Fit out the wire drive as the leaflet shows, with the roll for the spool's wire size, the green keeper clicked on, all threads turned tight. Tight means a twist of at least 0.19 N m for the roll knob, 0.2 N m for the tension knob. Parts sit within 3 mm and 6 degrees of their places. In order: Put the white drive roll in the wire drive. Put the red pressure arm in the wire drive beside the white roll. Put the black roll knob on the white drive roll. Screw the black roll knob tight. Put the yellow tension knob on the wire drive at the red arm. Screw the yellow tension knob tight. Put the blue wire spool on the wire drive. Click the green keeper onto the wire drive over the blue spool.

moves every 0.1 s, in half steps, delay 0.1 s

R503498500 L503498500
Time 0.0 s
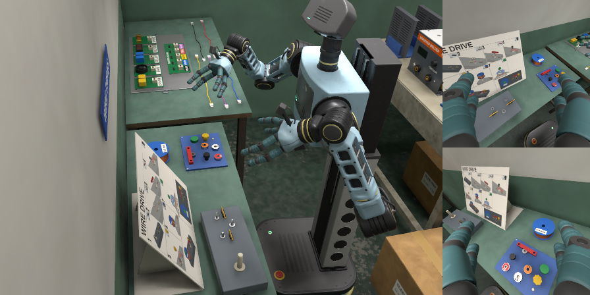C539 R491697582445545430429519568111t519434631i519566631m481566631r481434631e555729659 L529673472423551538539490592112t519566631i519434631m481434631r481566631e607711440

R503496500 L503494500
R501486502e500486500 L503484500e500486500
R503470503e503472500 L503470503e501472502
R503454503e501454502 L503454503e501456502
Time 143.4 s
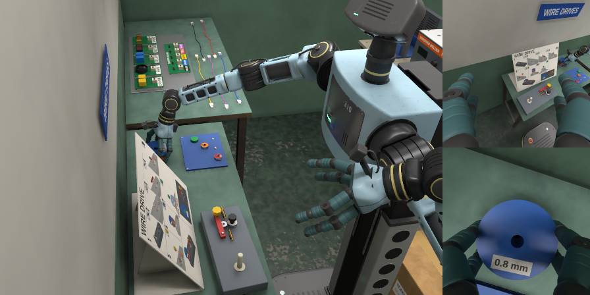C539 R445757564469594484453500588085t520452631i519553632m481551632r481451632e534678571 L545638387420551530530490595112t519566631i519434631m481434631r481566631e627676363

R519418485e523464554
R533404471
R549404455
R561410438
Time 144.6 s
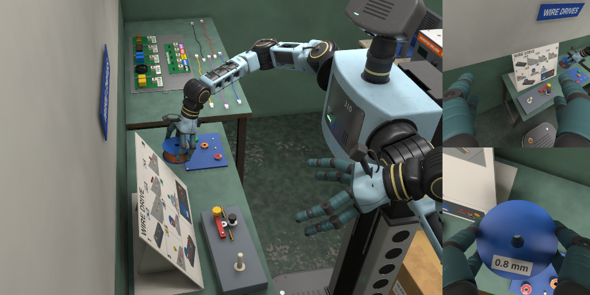C539 R470729532469594484453499588085t520451631i519553632m481551632r481451632e546668590 L546638387420551530530490595112t519566631i519434631m481434631r481566631e627676363

R570478382i501425472m501427470r501571471e473518470
R568480381i501425472m501427470r501570471e469526461
R567482382i501425472m501427470r501570471e463528450
R564486382i501425472m501427470r501570471e460530445
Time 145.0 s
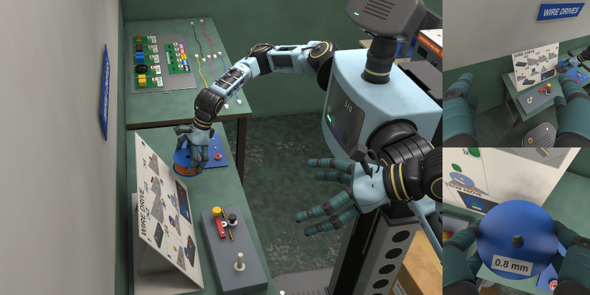C539 R481727514469594484453500588085t520451631i519553632m481551632r481451632e543670586 L546638387420551530530490595112t519566631i519434631m481434631r481566631e627676363

R564488382i501425472m501427470r501570471e459532436
R561488381i501425472m501427470r501570471e458532429
R563488380i502425472m501427470r502570471e458532419
R561488381i502425472m502427470r502570471e461534410
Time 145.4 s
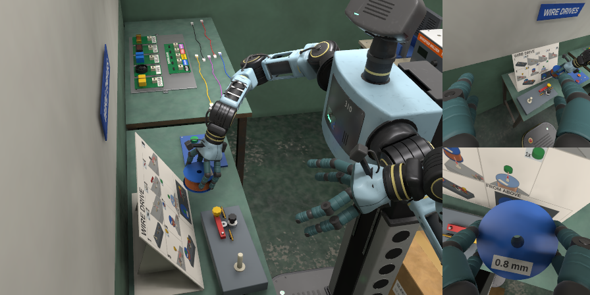C539 R490726495469594484453500588085t520451631i519553632m481551632r481451632e536676576 L546638387420551530530490595112t519566631i519434631m481434631r481566631e627676363

R561490381t498549490i502425472m502427470r502570471e463532404
R560492380i502425472m502427470r502570471e468530397
R558492381i502425472m502427470r502570471e472524392
R558492381i502425472m502427470r502570471e478522387
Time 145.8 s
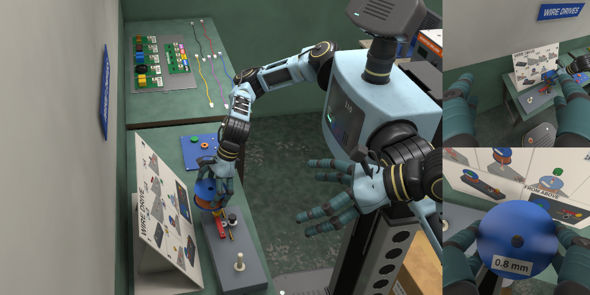C539 R499726475469594484453500588085t521451631i519553632m481551632r481451632e530681561 L546638387420551530529490595112t519566631i519434631m481434631r481566631e627676363

R558494381i502425472m502427470r502570471e486518383
R558496381i502425472m502427470r502570471e493514383
R558496384i502425472m502427470r502570471e500510382
R556498391i502425472m502427470r502570471e505506388
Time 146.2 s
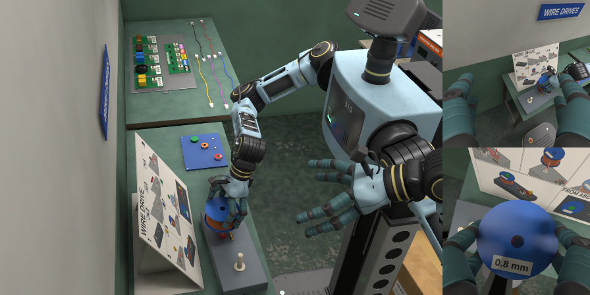C539 R508727456469594484453500588085t521451631i519553632m481551632r481451632e528685543 L546638386420551530529490595112t519566631i519434631m481434631r481566631e627676363

R551500400i502425472m502427470r502570471e511502396
R545504412i502425472m502427470r502570471e515500411
R538506426i502425472m502427470r502570471e517500425
R532508444i502425472m502427470r502570471e516500441
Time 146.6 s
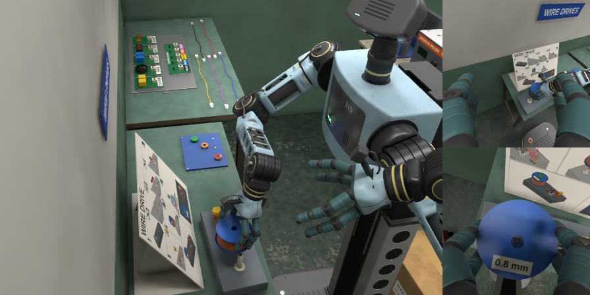C539 R516728439469594484453500588085t521451631i519553632m481551632r481451632e529686526 L546638386420551530529490595112t519566631i519434631m481434631r481566631e627676363

R523512461i502425472m502427470r502570471e515502457
R515510477i502425472m502427470r502570471e510502474
R511506491i503425472m502427470r503570471e506502485
Ri503425472m503427470r503570471e502500493
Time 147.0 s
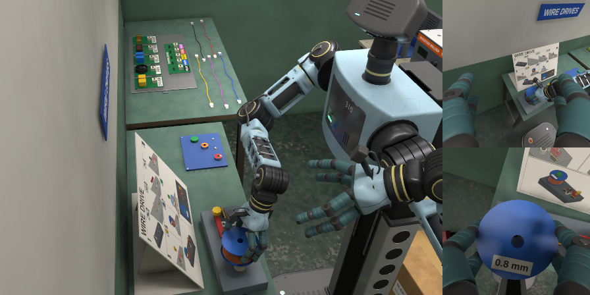C539 R519731432469594484453500588085t521451631i519553632m481551632r481451632e532686518 L546638386420551530530490595112t519566631i519434631m481434631r481566631e627676363

R504494502498502501500i503425472m503427470r503570471
Ri503425472m503427470r503570471
Ri503425472m503427470r503570471
Ri503425472m503427470r503570471
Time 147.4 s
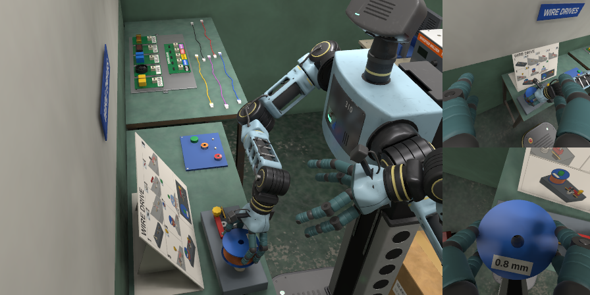C539 R519731432469594483454500589085t521451631i519553632m481551632r481451632e532686518 L546638386420551530530490595112t519566631i519434631m481434631r481566631e627676363

R504494505i503425471m503427470r503570471
R505498503i503425471m503427470r503570471
R505504503i503425471m503427470r503570471
R505510503i503425471m503427470r503570471
R505512503i503425471m503427470r503570471
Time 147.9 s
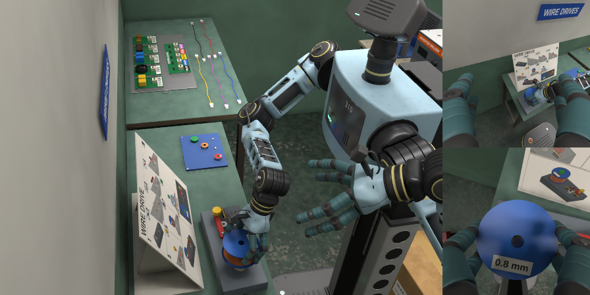C539 R519732432469594484454500589085t521451631i519553632m481551632r481451632e533687518 L546638386420551530530490595112t519566631i519434631m481434631r481566631e627676363

R504510505i503425471m503427470r503569471
R504510505i503425472m503427470r503569471
Ri503425471m503427470r503569471
Ri503425471m503427470r503569471
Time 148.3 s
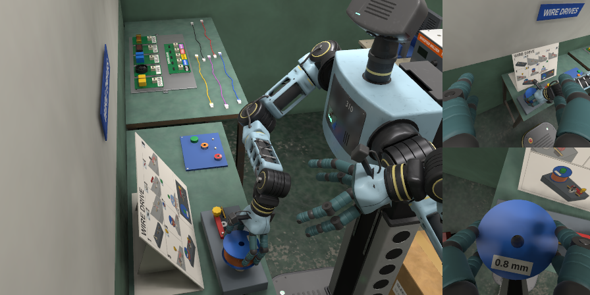C539 R520733432468593483454500589085t521451631i519553632m481551632r481451632e533687518 L546638387420551530530490595112t519566631i519434631m481434631r481566631e627676363

Ri503425471m503427470r504570471
Rt497550489i504425471m503427470r504570471
Ri504425471m504427470r504569471
Ri504425471m504427470r504569471
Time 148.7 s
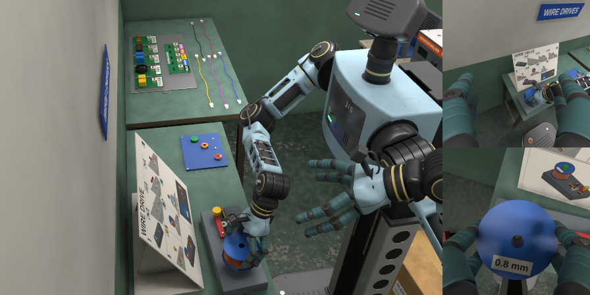C539 R520735432469594484454500589085t520451631i519553632m481551632r481451632e533688518 L546638386420551530530490595112t519566631i519434631m481434631r481566631e627676363

R501498502i504425471m504427470r504569471
R501508502i504425471m504427470r504569471
R501522502i504424471m504427470r504569471
R501538502i504424471m504427470r504569471
R501552502i504424471m504427470r504569471e509512498
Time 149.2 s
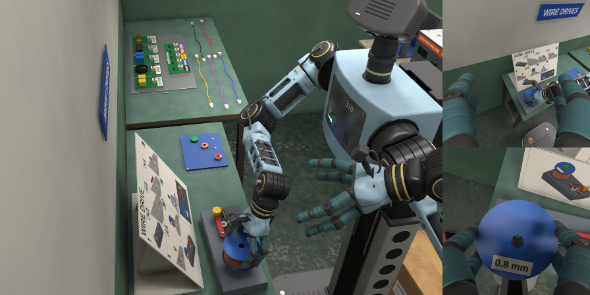C539 R520736432469593483454500589085t520451631i519553632m481551632r481451632e534688518 L546638387420551530530490595112t519566631i519434631m481434631r481566631e627676363

R498558501t499548490i500425472r500571470e509514498
R500540503e507508499
R503532503e507508499
R503520503
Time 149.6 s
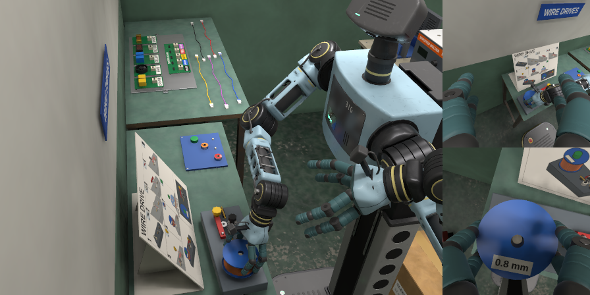C539 R520744432470594484454500589085t521451631i519553632m481551632r481451632e535690518 L546638386420551530530490595112t519566631i519434631m481434631r481566631e627676363

hold
hold
hold
R503486503
R503468503
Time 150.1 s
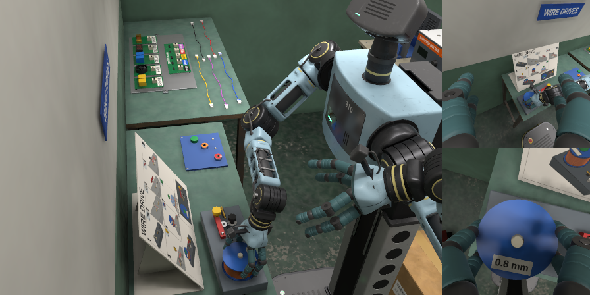C539 R520746432470594485454500589086t521451631i519553632m481551632r481451632e536690517 L546638386420551530530490595112t519566631i519434631m481434631r481566631e627676363

R503454503
R503438503
R503434503
R503438503
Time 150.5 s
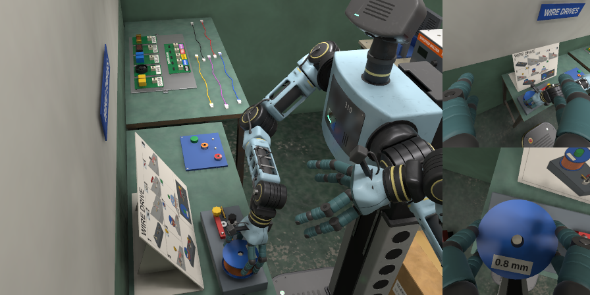C539 R520744432471594485454500589085t521451631i519553632m481551632r481451632e535690518 L545638386420551530530490595112t519566631i519434631m481434631r481566631e627676363

R501438502
R501446502e487480493
R501460502
hold
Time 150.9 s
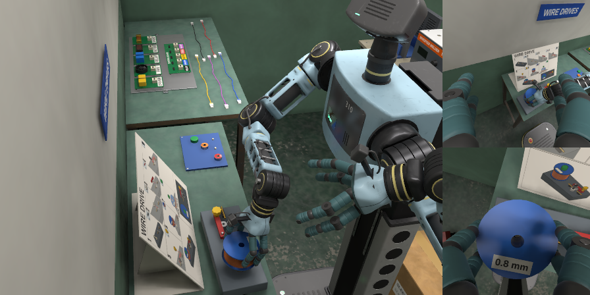C539 R520735432469594484454500589085t521451631i519553632m481550632r481451632e533688518 L546638386420551530530490595112t519566631i519434631m481434631r481566631e627676363

R503484503
hold
hold
hold
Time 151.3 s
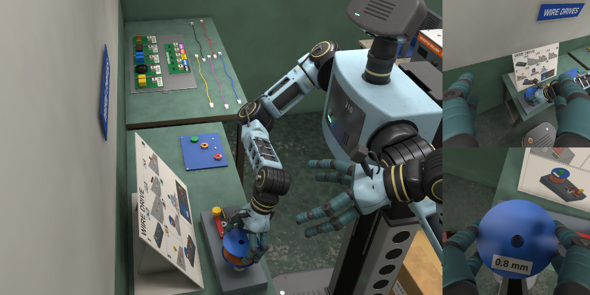C539 R520731432469594483454500589085t521451631i519553632m481550632r481451632e532686518 L546638386420551530530490595112t519566631i519434631m481434631r481566631e627676363

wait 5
R503496503
R503502503
R503508503
R504510502
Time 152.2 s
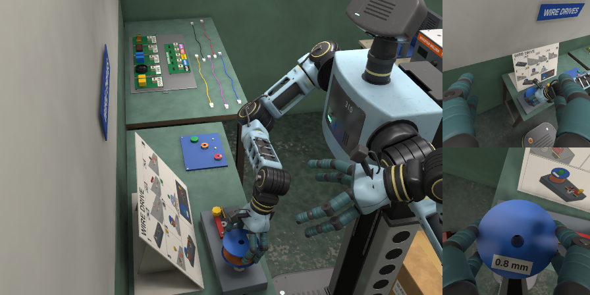C539 R519732432469594483454500589085t521451631i519553632m481550632r481451632e532687518 L546638386420551530530490595112t519566631i519434631m481434631r481566631e627676363

R504510502
R504510502
hold
R503510503
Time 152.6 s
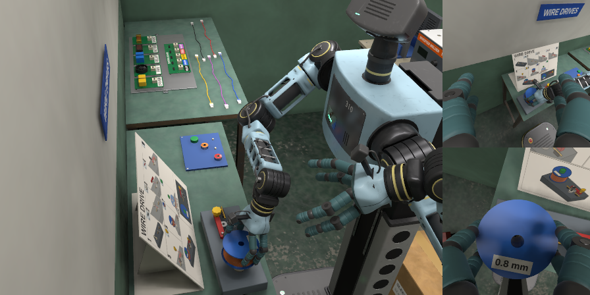C539 R520733432468593483454500589086t521451631i519553632m481550632r481451632e533687518 L546638387420551530530490595112t519566631i519434631m481434631r481566631e627676363

hold
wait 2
R501502504
R502494506
R501486504
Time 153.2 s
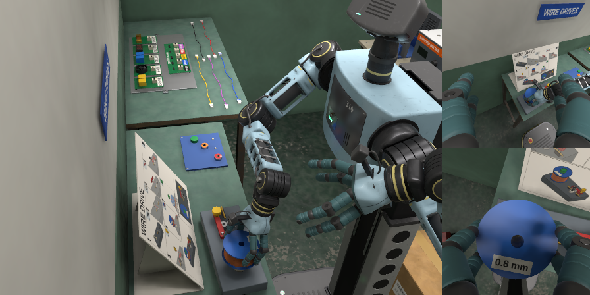C539 R520733432468593483454500589086t521451631i519553632m481550632r481451632e533687518 L546638386420551530530490595112t519566631i519434631m481434631r481566631e627676363

R501480504
hold
hold
hold
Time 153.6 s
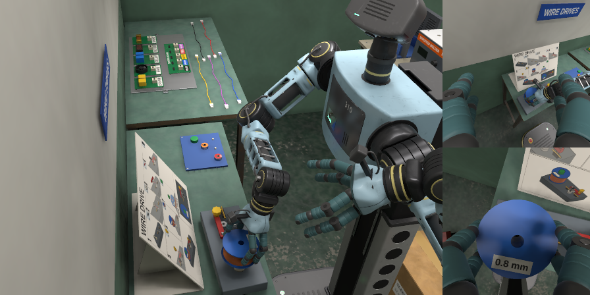C539 R519732432469594483454500589085t521451631i519553632m481550632r481451632e533687518 L546638386420551530530490595112t519566631i519434631m481434631r481566631e627676362

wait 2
R503492503
hold
R503496503
R503500503
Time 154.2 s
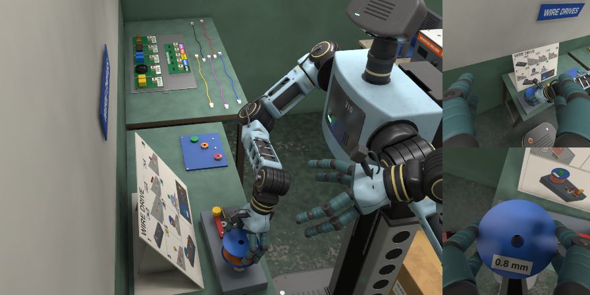C539 R519732432469594483454500589085t521451631i519553632m481550632r481451632e533687518 L546638386420551530530490595112t519566631i519434631m481434631r481566631e627676363

R503506503
R503510503
R503510503
R505508503
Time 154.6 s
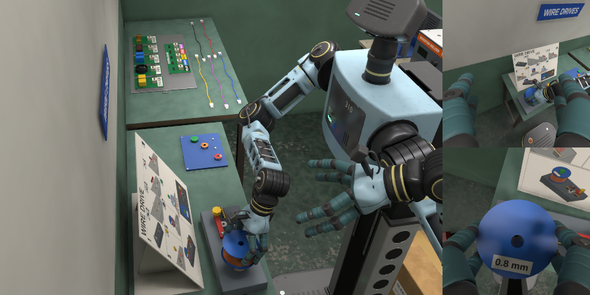C539 R519733432469594484454500589085t521451631i519553632m481550632r481451632e533687518 L546638386420551530530490595112t519566631i519434631m481434631r481566631e627676363

R504510505
hold
hold
hold
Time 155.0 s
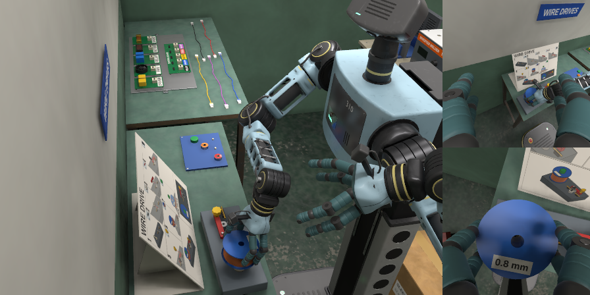C539 R520733432468593483454500589086t521451631i519553632m481550632r481451632e533687518 L546638386420551530530490595112t519566631i519434631m481434631r481566631e627676363

R503502503
R503494503
R503486503e495492497
R503480503e493490498
R503480503e493490498
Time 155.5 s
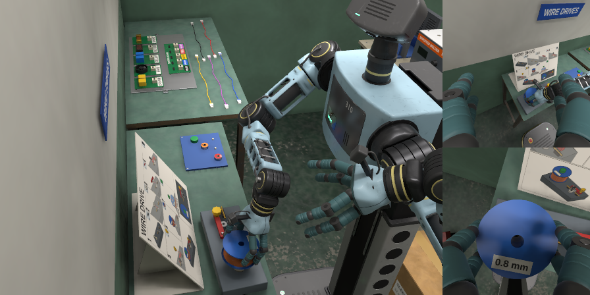C539 R519733432469594484454500589085t521451631i519553632m481550632r481451632e533687518 L546638386420551530530490595112t519566631i519434631m481434631r481566631e627676363

R503482503e496492495
Re497496497
hold
hold
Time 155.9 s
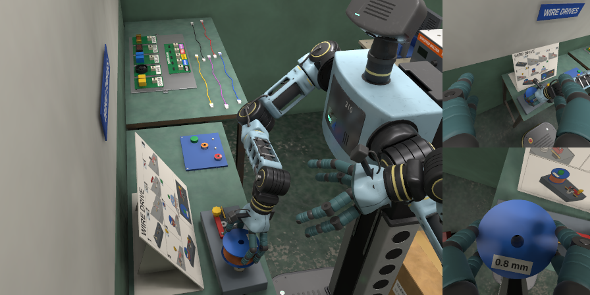C539 R519732432469594483454500589085t521451631i519553632m481550632r481451632e532686518 L546638386420551530530490595112t519566631i519434631m481434631r481566631e627676363

hold
R504494502507500492500
R504496502512500486500
R504502502513500487500
R503508500
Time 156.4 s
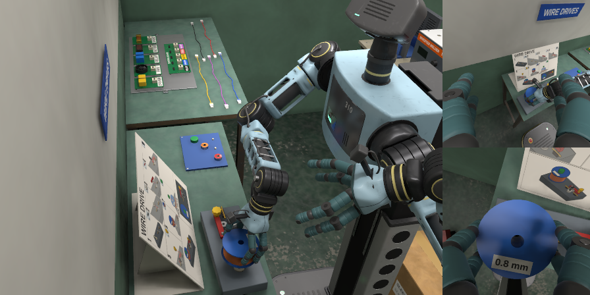C539 R519732432471594485454500589085t521451631i519553632m481550632r481451632e532686516 L546638386420551530530490595112t519566631i519434631m481434631r481566631e627676362

R503510503
R503508503
hold
R503498503
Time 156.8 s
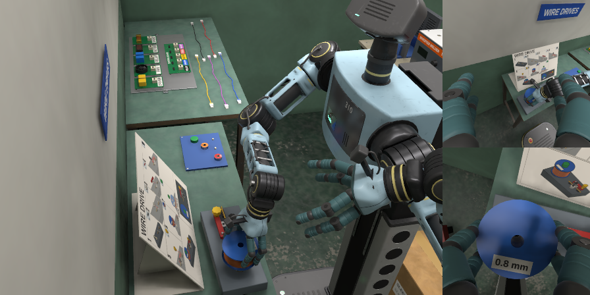C539 R519734432475596490454497589085t521451631i519553632m481550632r481451632e533686515 L546638386420551530530490595112t519566631i519434631m481434631r481566631e627676362

hold
R504494502
hold
hold
R503502503
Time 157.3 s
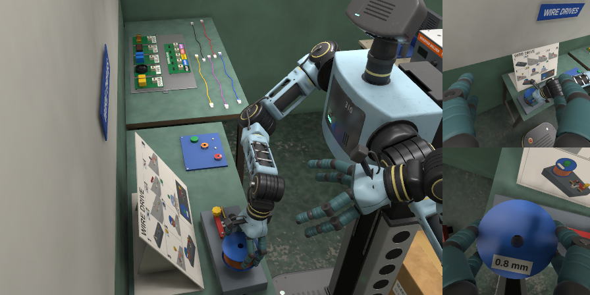C539 R519735432475596490454498589085t521451631i519553632m481550632r481451632e533686515 L546638386420551530530490595112t519566631i519434631m481434631r481566631e627676362

R503514503
R503528503
R503536503
R504538502e507508499
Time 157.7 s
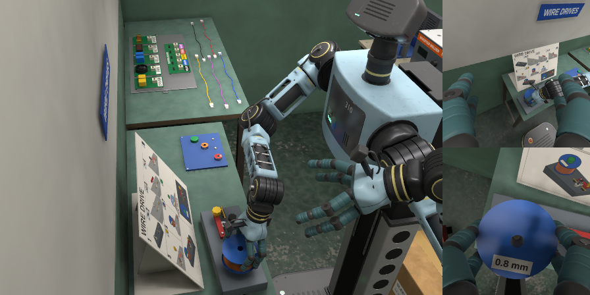C539 R519739432475596490454497589085t521451631i519553632m481550632r481451632e534687515 L546638386420551530530490595112t519566631i519434631m481434631r481566631e627676362

R504536505e507506499
R503530503e506506498
R503520503e506504498
R504510502e503502497
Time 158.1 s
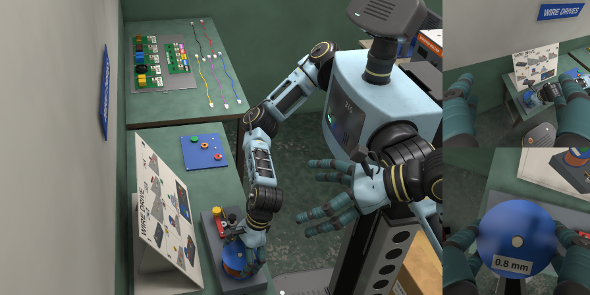C539 R519745432475596490454498589085t521451631i519553632m481550632r481451632e535689515 L546638386420551530530490595112t519566631i519434631m481434631r481566631e627676363

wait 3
R503500503t498538495i500439486m500441485r500558484
Rt499513500i500478501m500478500r500521500
Rt500499500i500501500m500501500r500499500
Rt500497500i500503500m500503500r500497500
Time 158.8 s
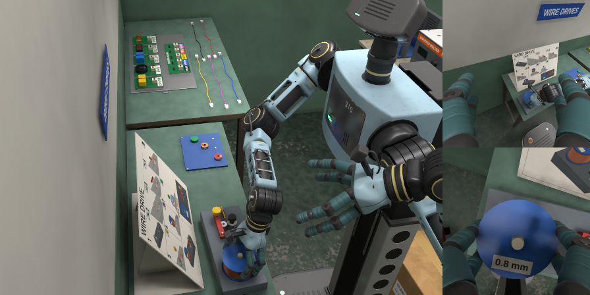C539 R519747432475596489454498589087t521451630i519554632m481551632r481451632e536689515 L546638386420551530530490595112t519566631i519434631m481434631r481566631e627676363

R503500503500500500500t500495500i500504500m500504500r500495500
Rt499482500i500509501m500513500r500485500
Rt498481499i500510500m500514499r500485499
Rt498490500i500507500m500509499r500490499
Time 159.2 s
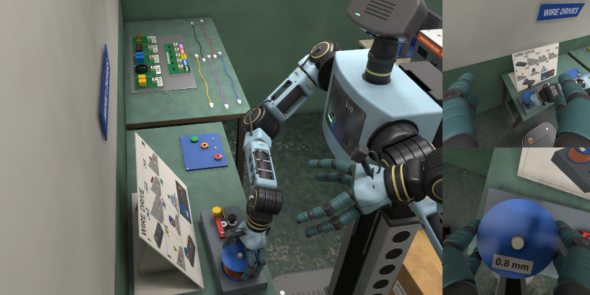C539 R520747432475596489454498589102t521442631i519560631m481557632r481444633e536689515 L546638386420551530530490595112t519566631i519434631m481434631r481566631e627676363

Rt498500500i500502499
Rt499503501i500499500
hold
hold
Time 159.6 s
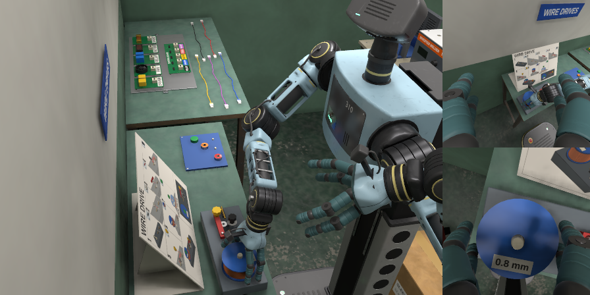C539 R520747432475596489454498589111t519433631i519566631m481566631r481434632e536689515 L546638386420551530530490595112t519566631i519434631m481434631r481566631e627676363

R501496502r500500499
R501482502
R501466502
R501448502
R501440502
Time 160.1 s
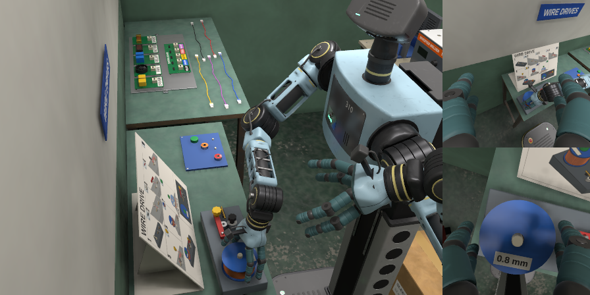C539 R520745432475596489454498589111t519433631i519566631m481566631r481434631e535689515 L546638386420551530530490595112t519566631i519434631m481434631r481566631e627676363

R501452502
hold
hold
hold
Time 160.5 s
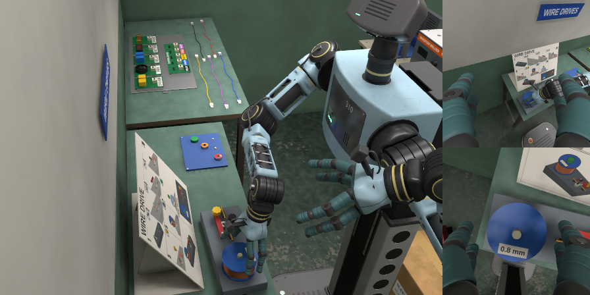C539 R520737432475596489454498589111t519433631i519566631m481566631r481434631e534687515 L546638386420551530530490595112t519566631i519434631m481434631r481566631e627676363

hold
hold
R498490517500502500500t499512500i500488500m500488500r500513500
R494480531500504500500
R486476560500508500500t500511500i500490500m500489500r500512500e479496550
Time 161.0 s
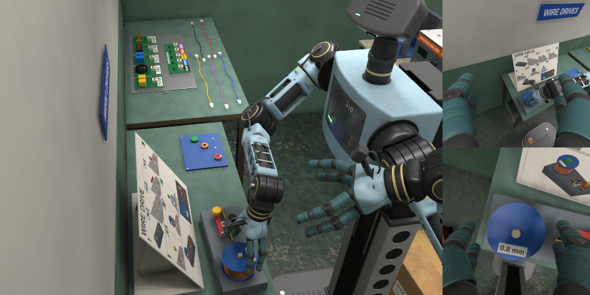C539 R519736433475596489454498589104t519440632i519561632m481561632r481440631e534687515 L546638386420551530530490595112t519566631i519434631m481434631r481566631e627676363

R479478586500510500500t500511499i500490499m500490499r500511499
R469482612501514502500t500512500i500490500m500489500r500512500
R466486630501518502500t500512500i500490500m500489500r500512500
R464490640501520502500t500513500i500489500m500488500r500513500e491500620
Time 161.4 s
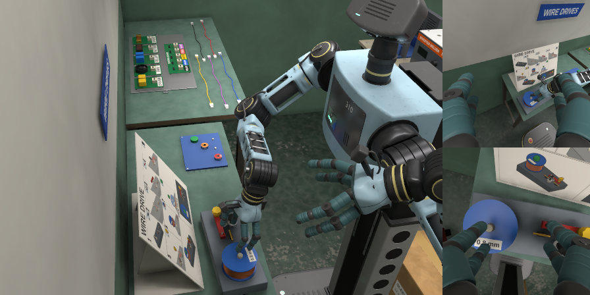C539 R515733446474596491459498591077t518454631i519548632m481548631r481454631e531687526 L546638386420551531530490595112t519566631i519434631m481434631r481566631e627676363

R463492645503522500500t500512500i500490500m500489500r500512500e499494624
R463494648503524500500t500505500i500489500m500489500r500506500e507488623
R463496648504526502500t500505500i500490500m500495500r500505500e515486624
R463496648503526503500i500496500m500495500r500504500e524482622
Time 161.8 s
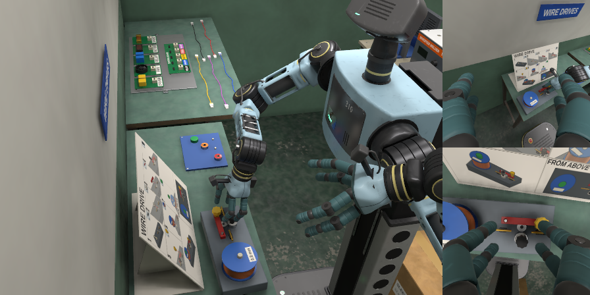C539 R509732469473596494471497596054t518466631i519536632m481535631r481465631e530687545 L546638386420551531530490595112t519566631i519434631m481434631r481566631e627676363

R463498648503526503500t500501500m500499500r500501500e531478619
R463498648503528503500t500510498i500485497m500483497r500516497e537472616
R463498648503528503500t500501500i500498500m500498500r500502500e542466610
R464500647501528504500r500499500e548460605
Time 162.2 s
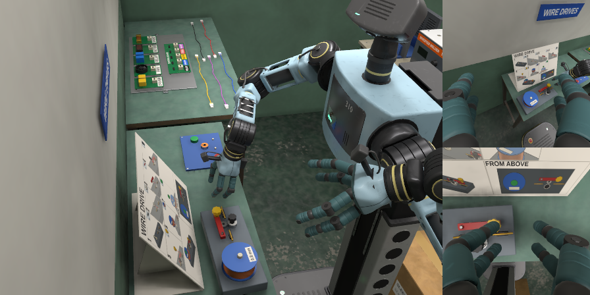C539 R503732489471596498483497598045t518470631i519531631m481531631r481470631e534684565 L546638386420551531530490595112t519566631i519434631m481434631r481566631e627676363

R464500647502528506500e552454599
R464500647502528506500m500503500
R464500647502528506500i500501500
R464502647501528507500
